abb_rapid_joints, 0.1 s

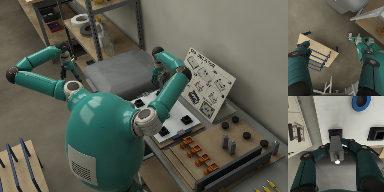R joints 108 29 -85 69 -77 84 89, 527 7 979, -1 1 -100, -88 47 1, 20, tips 0 -19 145, 12 18 147, -12 19 146. L joints 101 135 -78 131 -66 93 -71, 221 454 1076, 0 0 -100, 0 -100 0, 126, tips 0 75 145, 12 -74 147, -12 -74 147. Torso joints 471. Base. Camera -747 -826 2158, 61 47 -64, 54 -84 -9
T_ROB_R: MoveAbsJ [108.4,29.3,-84.9,69.0,-76.6,83.8,89.2], vmax, fine, tool0;
T_ROB_R: g_MoveTo 20.0;
T_ROB_R: Set_thumb [0.0,-18.6,144.7];
T_ROB_R: Set_index [11.5,18.0,146.7];
T_ROB_R: Set_middle [-11.5,18.8,146.4];
T_ROB_L: MoveAbsJ [100.8,135.1,-78.2,131.5,-66.0,93.4,-70.8], vmax, fine, tool0;
T_ROB_L: g_MoveTo 126.1;
T_ROB_L: Set_thumb [0.0,75.1,145.4];
T_ROB_L: Set_index [11.5,-74.1,146.5];
T_ROB_L: Set_middle [-11.5,-74.1,146.5];
Set_torso [471.1];
Set_base [0.0,0.0,0.0];

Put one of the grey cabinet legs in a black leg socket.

T_ROB_R: MoveAbsJ [107.7,29.1,-84.8,68.2,-76.1,83.7,89.6], vmax, fine, tool0;
T_ROB_R: g_MoveTo 5.3;
T_ROB_R: Set_thumb [0.0,3.3,135.3];
T_ROB_R: Set_index [11.5,-0.7,139.0];
T_ROB_R: Set_middle [-11.5,-0.2,138.4];
Set_base [-0.1,0.0,0.0];
